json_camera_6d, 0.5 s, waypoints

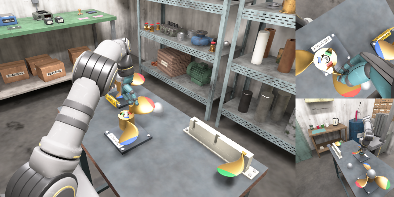R -47 20 832, 56 82 -14, -43 43 80, 3, tips 13 31 104, 18 45 105, 4 47 105. Base. Camera 589, -1 -85 -53
{"arm": {"position": [-0.047, 0.020, 0.832], "rotation": [-0.712, 0.387, -0.586, -0.426, 0.426, 0.798], "gripper": 0.003, "thumb": [0.013, 0.031, 0.104], "index": [0.018, 0.045, 0.105], "middle": [0.004, 0.047, 0.105]}, "base": [0.000, 0.000, 0.000]}

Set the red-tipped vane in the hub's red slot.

{"arm": {"position": [-0.047, 0.046, 0.848], "rotation": [-0.700, 0.363, -0.615, -0.452, 0.442, 0.775], "gripper": 0.000, "thumb": [0.015, 0.038, 0.102], "index": [0.017, 0.040, 0.104], "middle": [0.004, 0.043, 0.103]}, "base": [0.000, 0.000, 0.000]}
